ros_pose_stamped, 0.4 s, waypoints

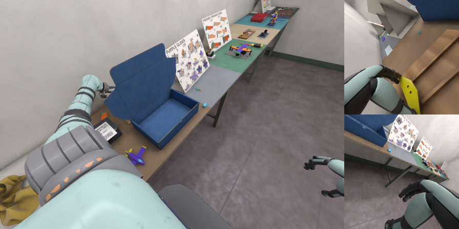R 423 -170 972, 0 0 -100, 77 64 0, 52, tips 13 7 104, 18 71 105, 3 72 105. L 306 753 841, 0 0 -100, -100 -6 0, 81, tips 12 11 103, 18 -88 105, 3 -83 105. Base. Head 42 45. Camera 107 56 1382, 44 47 -77, 67 -74 -7
right_pose: {position: {x: 0.4226, y: -0.1702, z: 0.9719}, orientation: {x: 0.424, y: 0.906, z: -0.001, w: 0.001}}
right_gripper: {position: 0.0522}
right_thumb: {thumb_x: 0.0128, thumb_y: 0.0067, thumb_z: 0.1043}
right_index: {index_x: 0.0176, index_y: 0.0714, index_z: 0.1052}
right_middle: {middle_x: 0.0031, middle_y: 0.0716, middle_z: 0.1051}
left_pose: {position: {x: 0.3062, y: 0.7526, z: 0.8409}, orientation: {x: 0.727, y: -0.687, z: -0.002, w: 0.001}}
left_gripper: {position: 0.0806}
left_thumb: {thumb_x: 0.0125, thumb_y: 0.0107, thumb_z: 0.1032}
left_index: {index_x: 0.0180, index_y: -0.0880, index_z: 0.1046}
left_middle: {middle_x: 0.0035, middle_y: -0.0830, middle_z: 0.1054}
base: {forward: 0.0000, left: 0.0000, turn_left: 0.000}
head: {pan: 0.734, tilt: 0.793}

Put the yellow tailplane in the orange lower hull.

right_pose: {position: {x: 0.4226, y: -0.1704, z: 0.9716}, orientation: {x: 0.424, y: 0.906, z: -0.001, w: 0.001}}
right_thumb: {thumb_x: 0.0128, thumb_y: 0.0064, thumb_z: 0.1042}
right_index: {index_x: 0.0176, index_y: 0.0716, index_z: 0.1052}
right_middle: {middle_x: 0.0031, middle_y: 0.0717, middle_z: 0.1051}
left_pose: {position: {x: 0.3030, y: 0.7487, z: 0.8653}, orientation: {x: 0.727, y: -0.687, z: -0.002, w: 0.001}}
left_gripper: {position: 0.0679}
left_thumb: {thumb_x: 0.0127, thumb_y: 0.0042, thumb_z: 0.1053}
left_index: {index_x: 0.0170, index_y: -0.0860, index_z: 0.1055}
head: {pan: 0.732, tilt: 0.793}
